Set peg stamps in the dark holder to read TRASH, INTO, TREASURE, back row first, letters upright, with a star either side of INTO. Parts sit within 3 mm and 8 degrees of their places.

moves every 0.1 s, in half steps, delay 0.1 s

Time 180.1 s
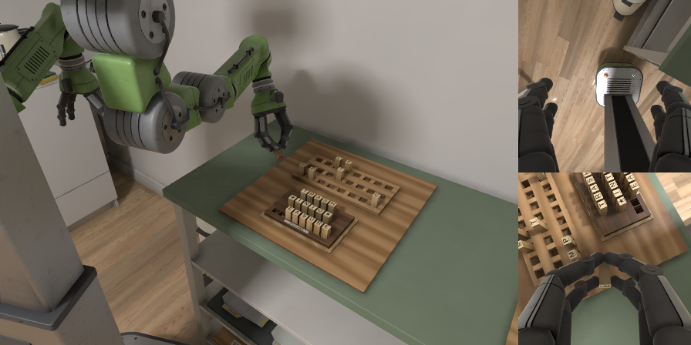C535 R510631477521587456410500457000t518493646i518506646m482514647r482486647e467575433 L384613481500600500597500476126t518574647i518426647m482426647r482574647e354578415

R505498502523534507500e516500488
R505500502522534505500
R505502502522532505500
R505502502521532503500
R504500503521532501500
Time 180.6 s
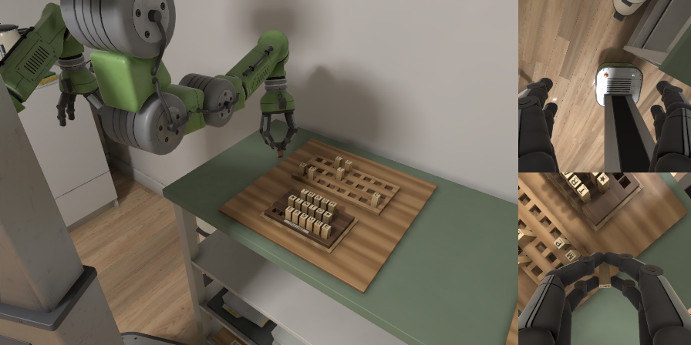C535 R511632478505595470401500485000t518493646i518506646m482514647r482486647e471576429 L384613480500600500597500476126t518574647i518426647m482426647r482574647e354578415

R504500503522532500500
R503502501522532500500
R504502503523534498500
R502502504522534496500
R502502504522534496500
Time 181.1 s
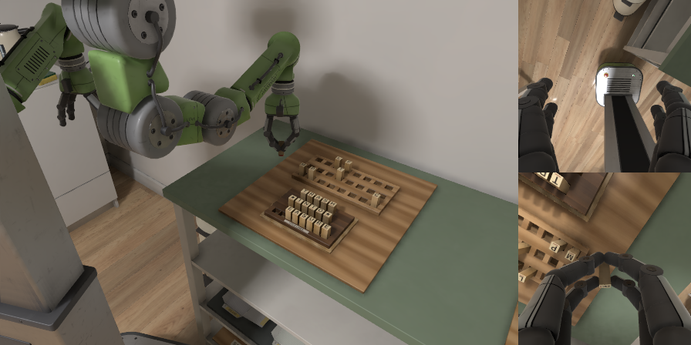C535 R512633480498599489401500514000t518493646i518506646m482514647r482486647e471583423 L384613480500600500597500476126t518574647i518426647m482426647r482574647e354577415

R500502504522532494500
R500502504521532492500
R501502506520532491500
R501502506520534491500
R499502507520534491500
